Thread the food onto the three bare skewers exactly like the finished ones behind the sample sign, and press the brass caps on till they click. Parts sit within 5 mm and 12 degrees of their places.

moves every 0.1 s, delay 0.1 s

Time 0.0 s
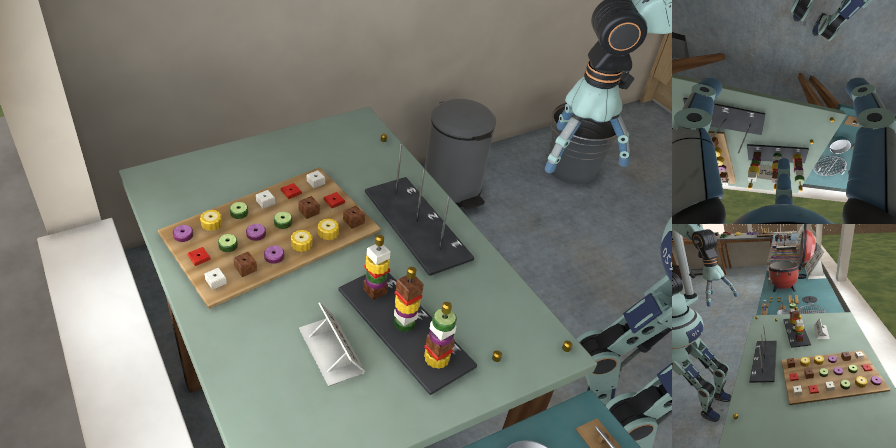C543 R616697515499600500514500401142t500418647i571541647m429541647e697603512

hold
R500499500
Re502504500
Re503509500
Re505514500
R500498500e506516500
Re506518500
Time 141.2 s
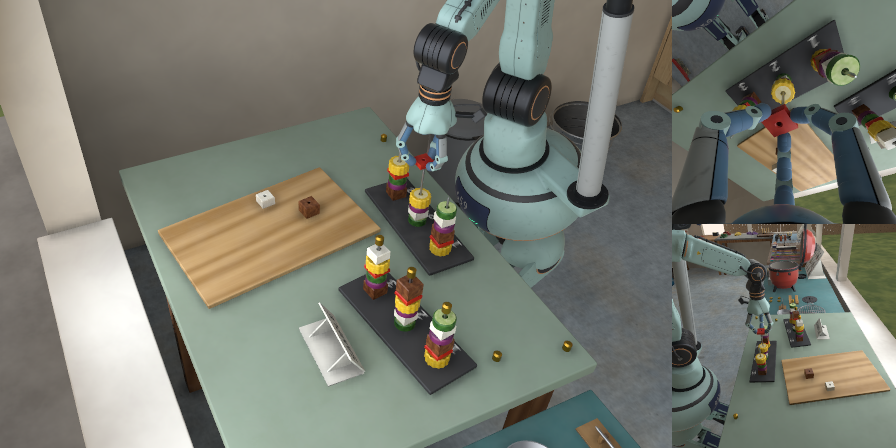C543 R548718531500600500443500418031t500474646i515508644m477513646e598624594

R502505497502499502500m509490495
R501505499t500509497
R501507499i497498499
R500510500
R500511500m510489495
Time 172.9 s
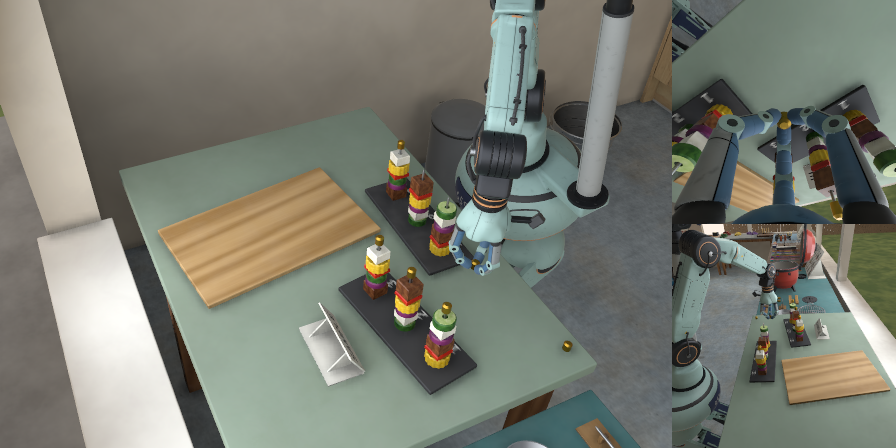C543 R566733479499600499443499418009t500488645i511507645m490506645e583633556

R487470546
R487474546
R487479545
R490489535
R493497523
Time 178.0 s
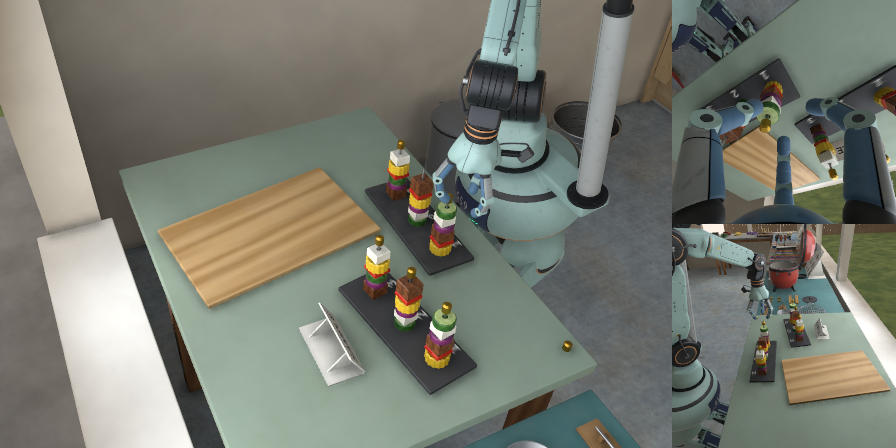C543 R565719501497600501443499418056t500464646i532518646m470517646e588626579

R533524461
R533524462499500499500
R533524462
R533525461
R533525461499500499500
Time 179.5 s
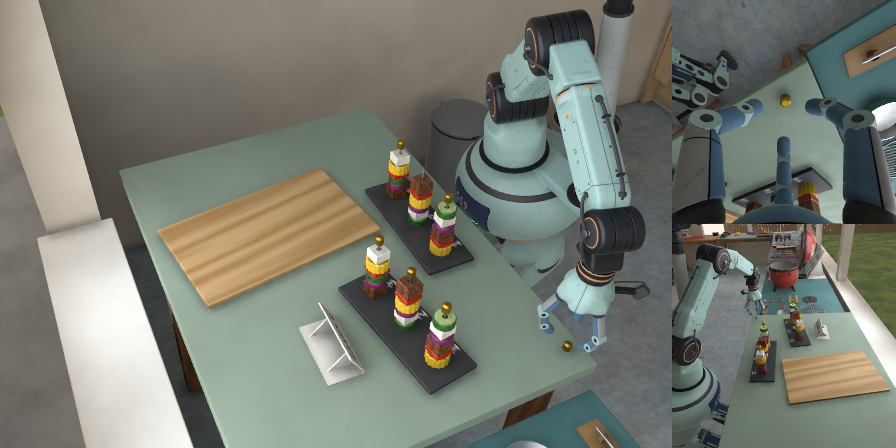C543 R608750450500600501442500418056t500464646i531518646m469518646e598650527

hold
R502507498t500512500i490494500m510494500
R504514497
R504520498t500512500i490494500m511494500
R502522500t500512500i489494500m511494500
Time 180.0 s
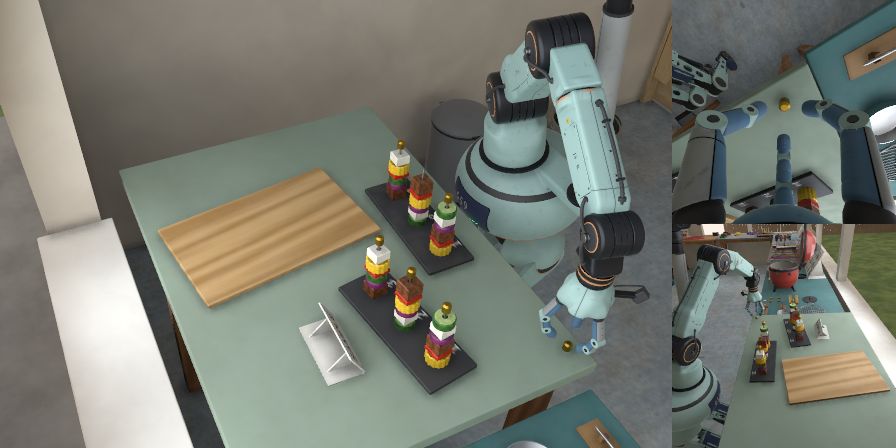C543 R609753449500600501442500418041t500473647i525514647m475514647e598651525

R500517500t500512500i490494500m511494500
R499508500t500511500i489494500m511494500
R500503501t500503499i495497498m505497498
Rt500509495i488493493m512493493
Rt500516490i479488485m521488485
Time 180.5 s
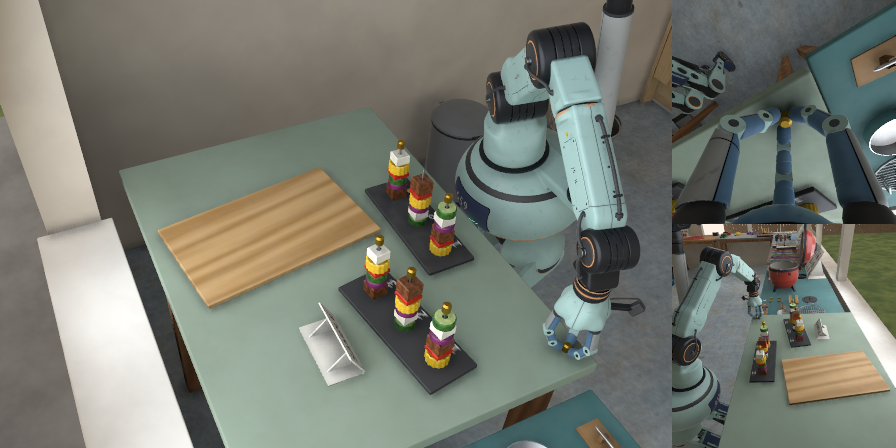C543 R609760449500600500442500418013t500487647i514508647m487507647e599654523

Rt500521488i475486482m525486482
Rt500519489
R500499500
R500497499m524488484
R499494500
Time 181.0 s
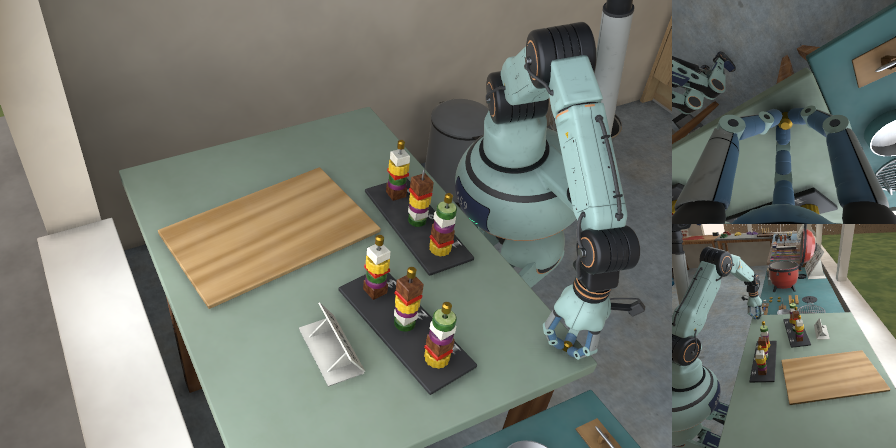C543 R610760449500600501442500418009t500489645i512507645m489505645e599654523

R496492506
R490490513
R482483522
R476477531
R473474537
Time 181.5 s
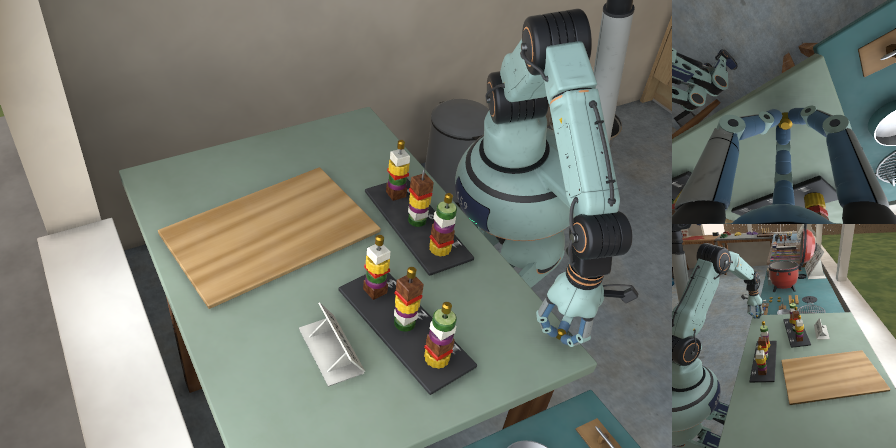C543 R605755454500600500443500418009t500489645i512507645m489505645e596648529

R472474538
R471473538i477485483m524489483
R471473537
R471473537
R470473538501500500500
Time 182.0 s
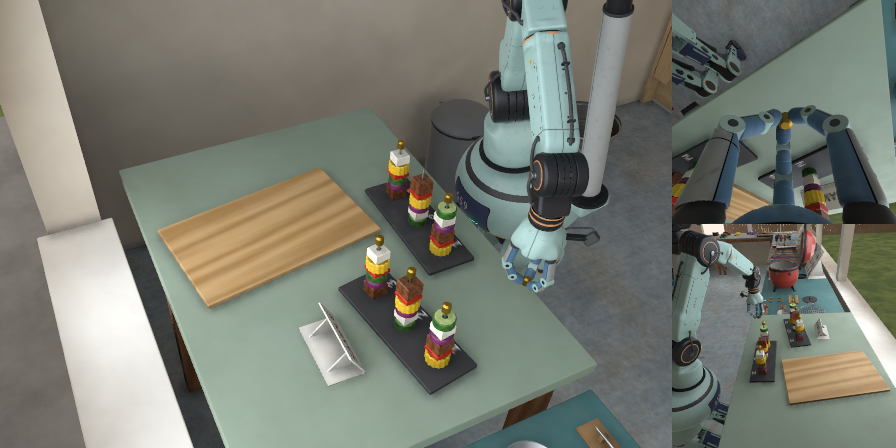C543 R590740475500600500442500418009t500489645i512506645m490505645e589635550

R471474537
R470473538
R471473537
R470473538
R470475538
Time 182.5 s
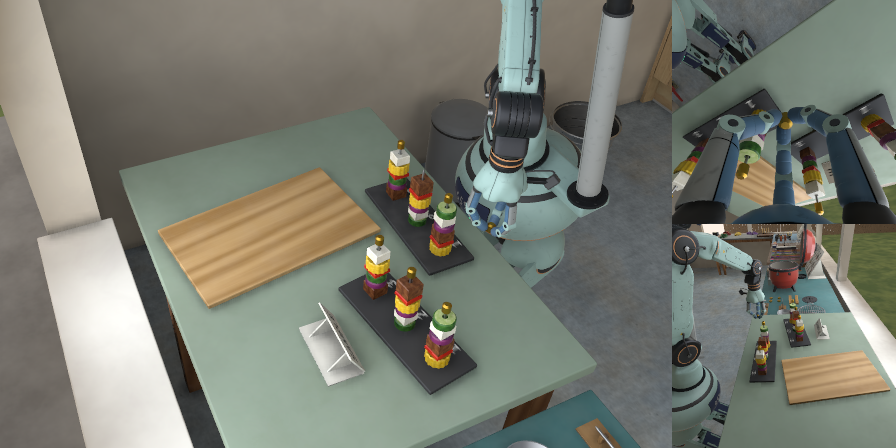C543 R574726496500600499442500418009t500489645i513506645m490505645e588627574

R470478539501500500500i476486483m523489484
R469488541
R467497542
R467502541
R470503539
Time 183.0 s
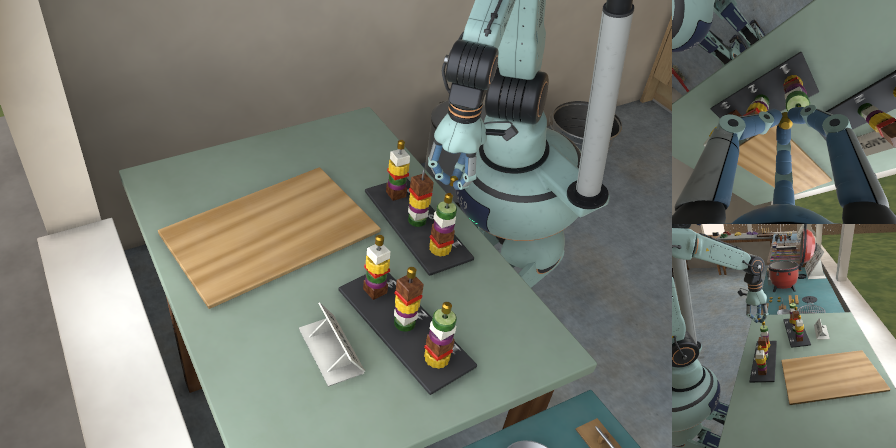C543 R558717518501600499443500418009t500489645i512506645m490505645e594624591

R477502530
R484501520
R492501509
hold
hold
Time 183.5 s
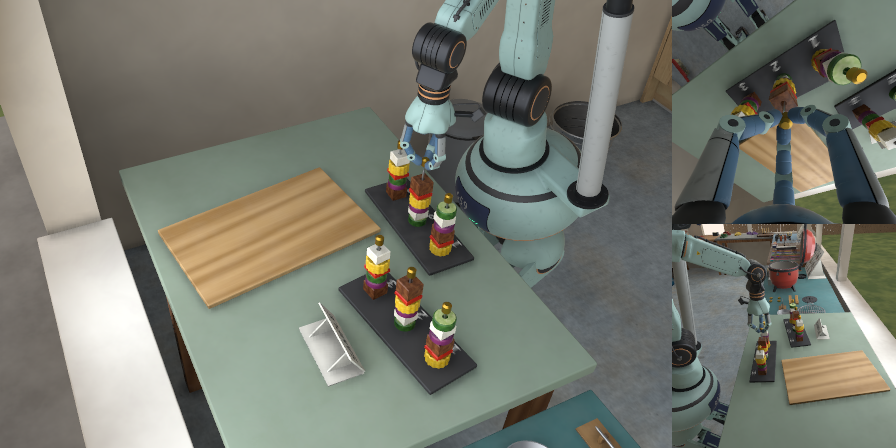C543 R547718532500600500443500418009t500489645i512506645m490505645e599624594

hold
hold
R499501501
R499504501501500499500
R500505501502500498500
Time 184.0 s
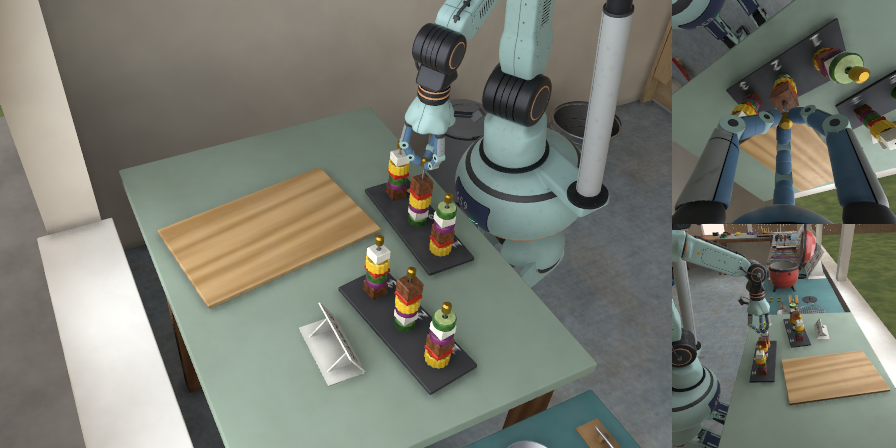C543 R547719532500600501443501418009t500489645i512506645m490505645e599624594

R499505500502500498500
R499506500501500498500
R500506500
R500505501m523490485
R500505500
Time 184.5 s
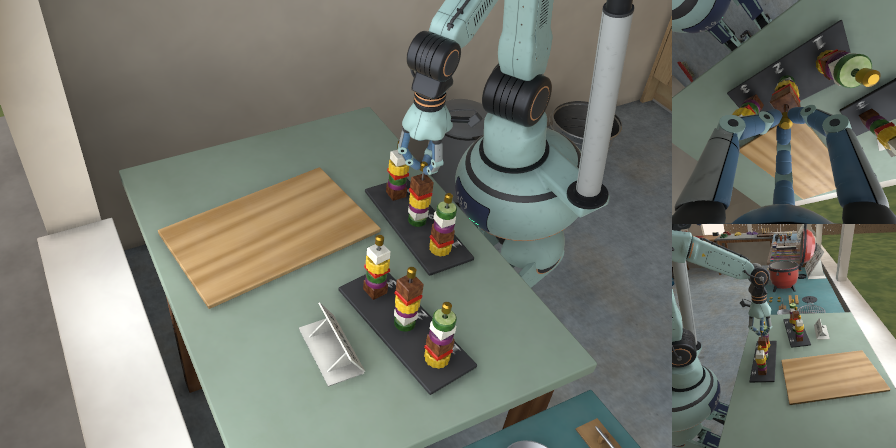C543 R547721532503600503443504418009t500489645i512506645m490505645e596624591

R500505500
R500505500
R500505500
R500504500
R500505500
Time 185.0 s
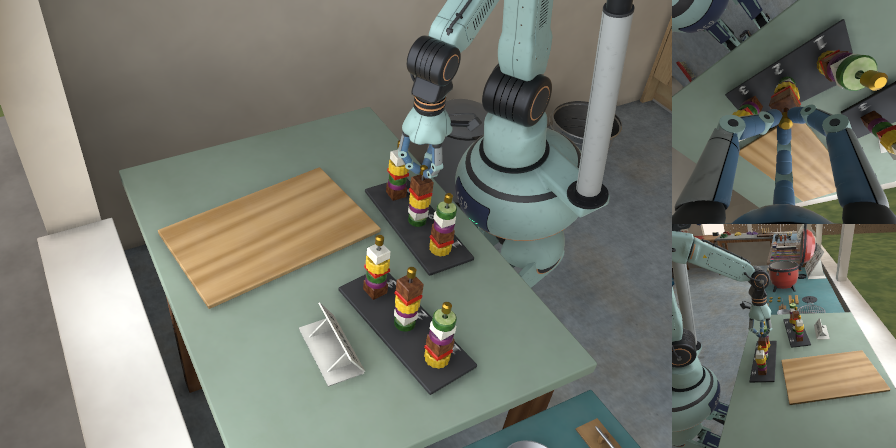C543 R547724532503600503443504418009t500489645i513506645m490506645e596624591

R500507500
hold
R500499500
R500499500t501518490i474487483m521490487
hold
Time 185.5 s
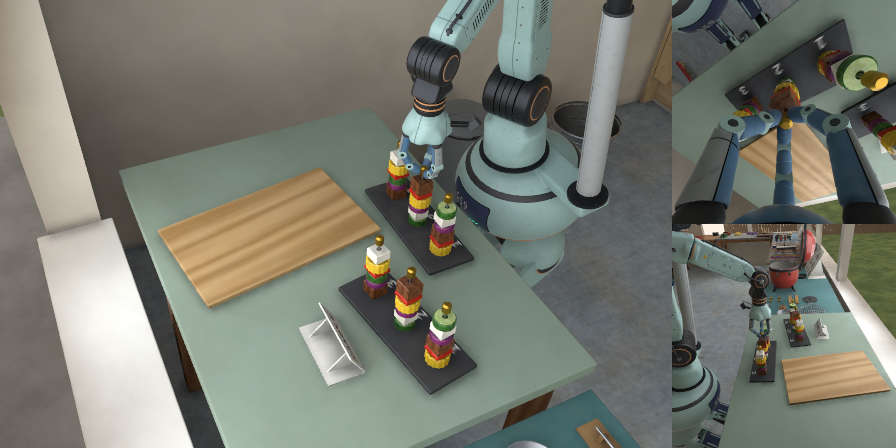C543 R547724532503600503443504418009t500489645i513506645m491506645e596624590

hold
hold
hold
R500499500
Rt501518489m521490486
R500499500
Rt501518489i473486482
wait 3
Rt501509495i486493492m511495494
Rt500501500i499500500m501500500
R500500500t500498500i502501500m498501500
R500499500t500496500i503502500m497502500
R501493501t500489500i508505500m490506500
R503485502t500474500i521513500m477513500
R509473505499500501500t500478501i517511500m480511501
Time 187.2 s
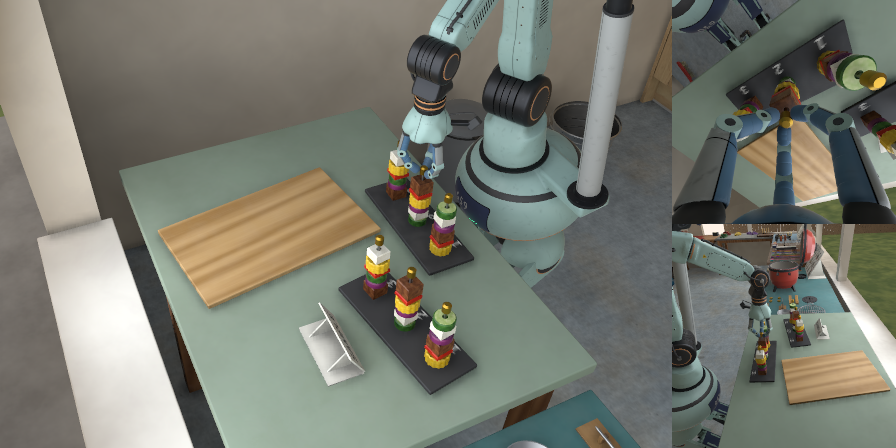C543 R547723533503600503443504418018t500484646i517509646m486508646e596624591

R516462508499500502500i511507500m487508501
R520459510499500502500t500496500
R520461509499500501500
R516470507499500500500m499500500
R510482505
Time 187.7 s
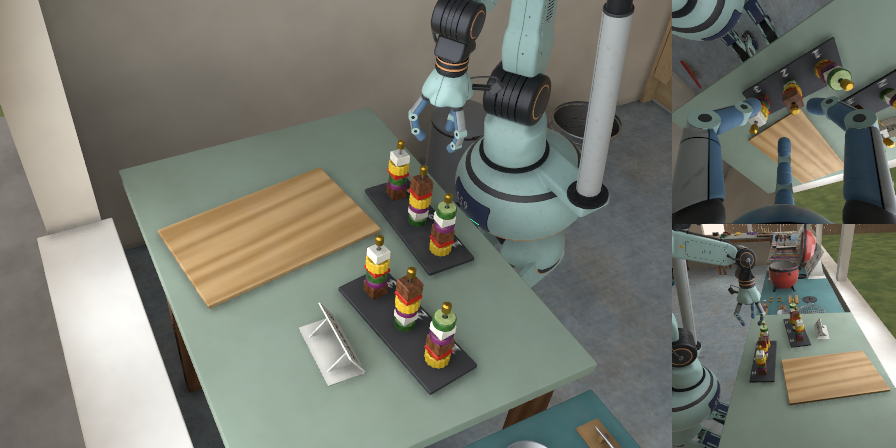C543 R556704537500600500443500418059t500462646i533519646m468519647e606625605

R505491502500500500500
hold
hold
hold
hold
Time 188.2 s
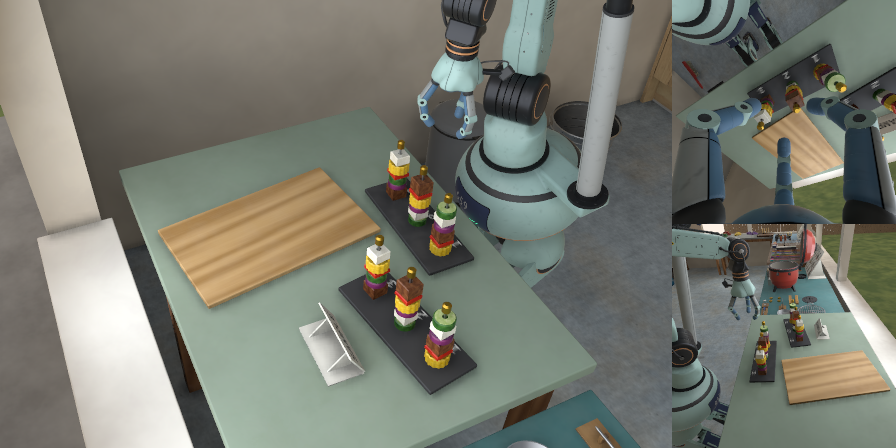C543 R558699538499600500443500418060t500462646i533519646m467519647e607625609

hold
hold
hold
hold
hold
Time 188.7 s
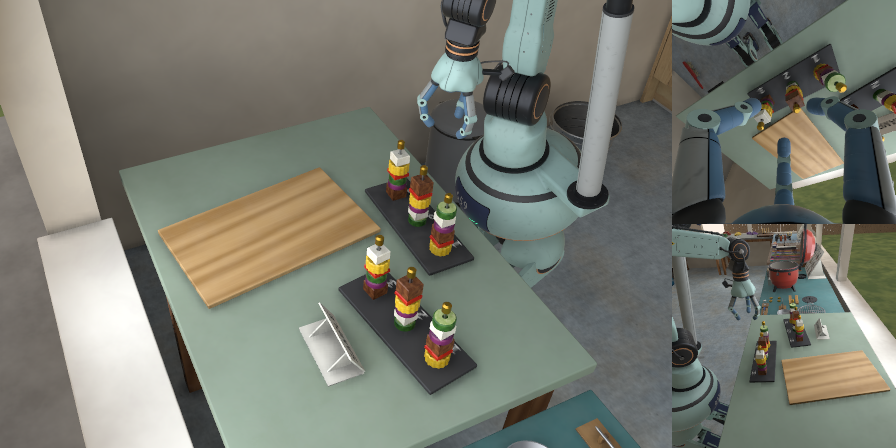C543 R558699538500600500443500418060t500462646i533519646m467519647e607625609

hold
hold
hold
hold
hold
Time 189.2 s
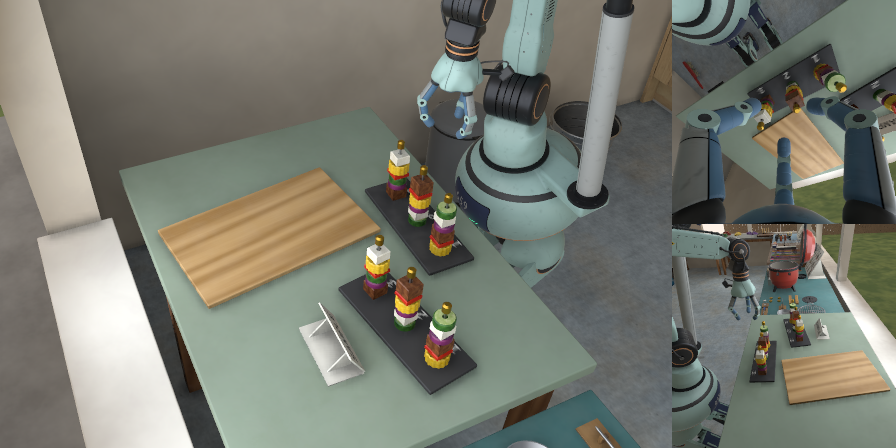C543 R558699538500600500443500418060t500462646i533519646m467519647e607625609

done
